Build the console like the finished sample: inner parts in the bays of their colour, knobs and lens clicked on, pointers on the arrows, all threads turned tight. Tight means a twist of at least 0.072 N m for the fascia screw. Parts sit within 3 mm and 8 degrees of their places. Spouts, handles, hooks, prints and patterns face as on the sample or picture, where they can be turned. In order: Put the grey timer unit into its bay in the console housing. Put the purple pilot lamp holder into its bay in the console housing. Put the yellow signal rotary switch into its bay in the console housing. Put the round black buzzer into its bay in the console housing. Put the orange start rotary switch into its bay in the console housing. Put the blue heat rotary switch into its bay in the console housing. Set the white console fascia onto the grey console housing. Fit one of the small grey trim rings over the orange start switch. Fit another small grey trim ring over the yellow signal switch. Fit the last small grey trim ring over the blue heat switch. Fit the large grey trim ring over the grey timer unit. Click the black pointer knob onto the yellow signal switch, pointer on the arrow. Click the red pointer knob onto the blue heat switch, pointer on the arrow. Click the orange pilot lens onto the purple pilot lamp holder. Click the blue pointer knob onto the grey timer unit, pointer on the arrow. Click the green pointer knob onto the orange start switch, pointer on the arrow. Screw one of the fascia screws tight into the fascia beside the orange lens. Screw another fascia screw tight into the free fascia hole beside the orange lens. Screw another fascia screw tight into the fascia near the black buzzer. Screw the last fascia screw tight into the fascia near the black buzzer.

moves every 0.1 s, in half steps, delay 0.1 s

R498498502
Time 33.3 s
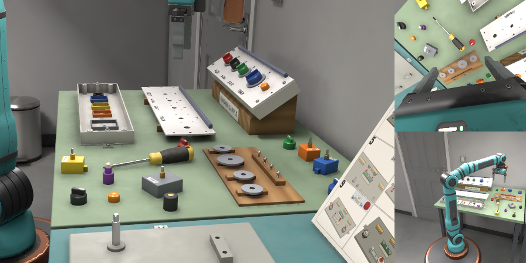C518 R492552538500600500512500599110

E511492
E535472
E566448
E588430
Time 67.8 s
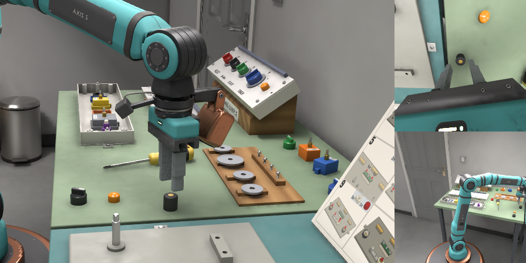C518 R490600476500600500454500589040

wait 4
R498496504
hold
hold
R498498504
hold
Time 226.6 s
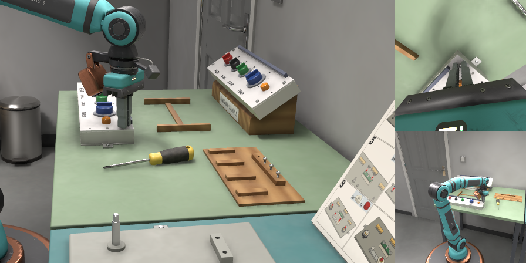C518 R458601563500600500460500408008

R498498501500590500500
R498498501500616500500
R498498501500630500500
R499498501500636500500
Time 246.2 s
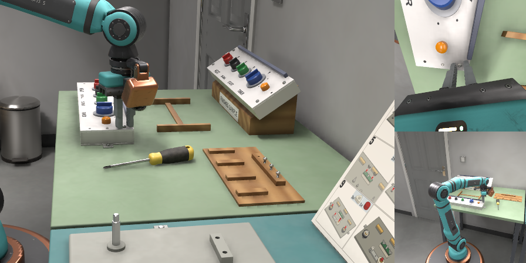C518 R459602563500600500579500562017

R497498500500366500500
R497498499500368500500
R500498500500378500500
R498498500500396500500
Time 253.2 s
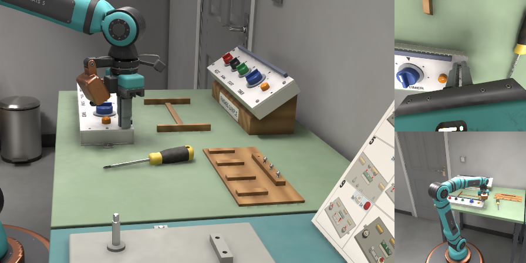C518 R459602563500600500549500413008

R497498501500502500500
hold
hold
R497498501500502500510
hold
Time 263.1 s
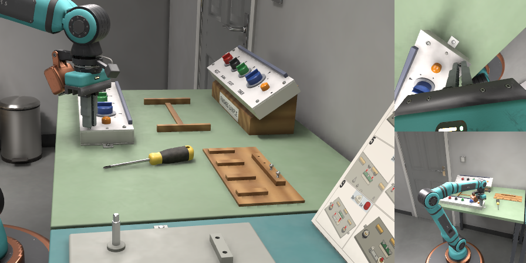C518 R439601559501600499451500413007

R498500501501602502500
R498500501500622500500
R499500501500634500500
R497500501500636500500
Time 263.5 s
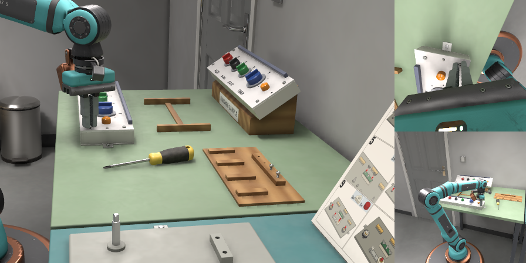C518 R439601559500600500415500447007

R498500499500636500500
R498500500500636500500
R498500500500636500500
R498500501500636500500
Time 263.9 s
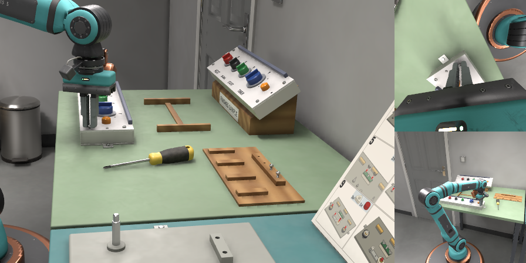C518 R439601559500600500407500537007

R497500499500636500500
R497500500500636500500
R497500500500638500500
R497500501500638500500
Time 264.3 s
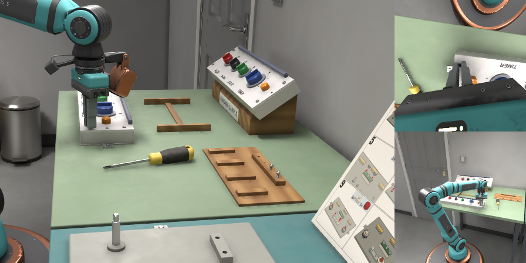C518 R439601559500600500464500593007

R498500499500636500500
R498500500500636500500
R496500501500636500500
R496500501498636501500
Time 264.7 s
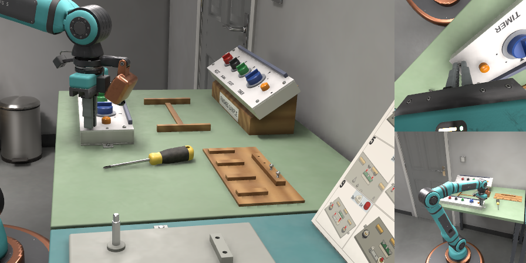C518 R439601559500600500545500589007

R497500499498636501500
R497500500500636500500
R497500501500636500500
R497500501500636500500
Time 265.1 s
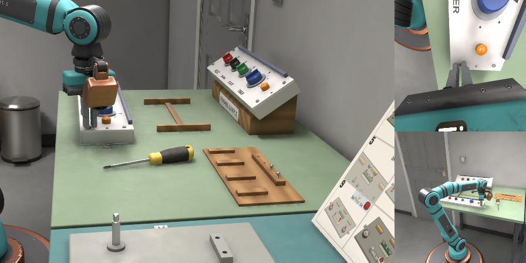C518 R439601559500600500596500527007

R498500502500636500500
R498500502500636500500
R498500500500636500500
R498500501500636500500
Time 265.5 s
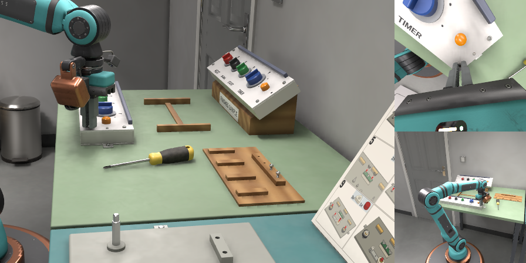C518 R439601559500600500585500448007

R498500501500634500500
R499500502500622500500
R499500502500604500500
R497500501502568501500
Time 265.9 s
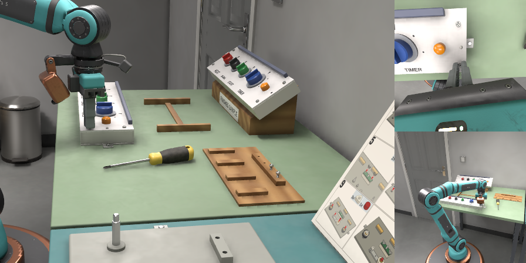C518 R439601559500600499531500405007

R498500500502534500500
hold
R498500500500502500500
hold
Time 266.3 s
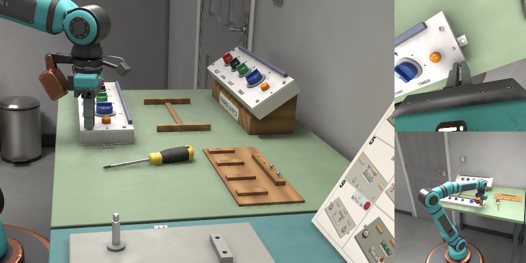C518 R439601559500600500501500400007

hold
R498500500500498500510
hold
hold
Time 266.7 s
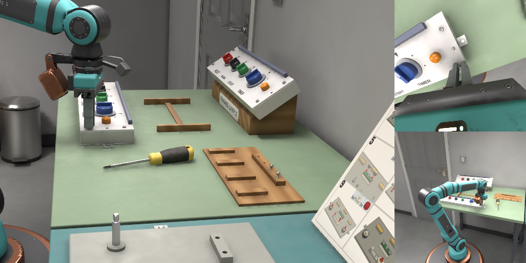C518 R439601559500600500500500400013

hold
R500498500500498500500
R500498500500474500500
R500498500500440500500
R498498502500404500500
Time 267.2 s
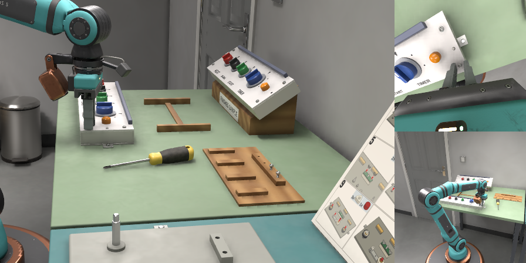C518 R439601559500600500509500400017

R498498502500382498500
R497498501501370498500
R498498499500366500500
R500498500500364500500
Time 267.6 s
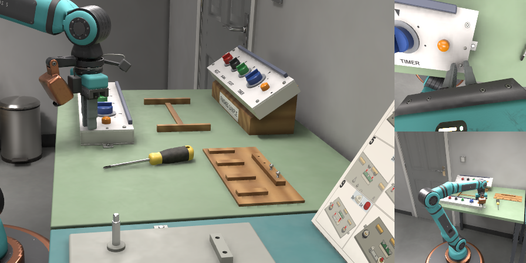C518 R439601559500600500571500430017

R498498501500364500500
R498498501499366498500
R498498501499366498500
R498498500500366498500
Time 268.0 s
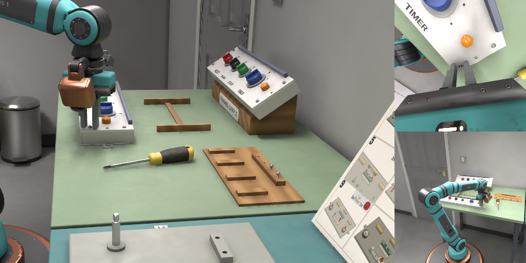C518 R439601559500600500600500505017

R498498500500364500500
R498498499500366500500
R498498499500366500500
R497498500500366500500
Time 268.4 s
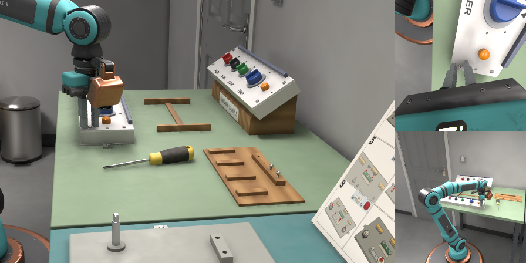C518 R439601559500600500565500576017

R498498501500364500500
R498498501500364500500
R498498500500366500500
R498498500502366500500
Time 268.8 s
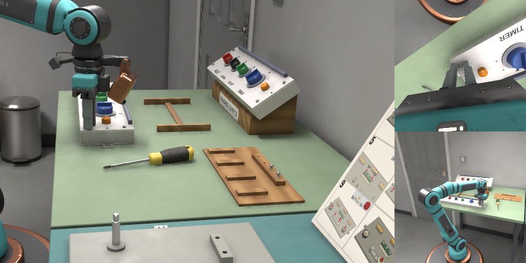C518 R439601559500600500488500599017

R498498500502366500500
R500498500500366500500
R500498500500366500500
R499498501500364500500
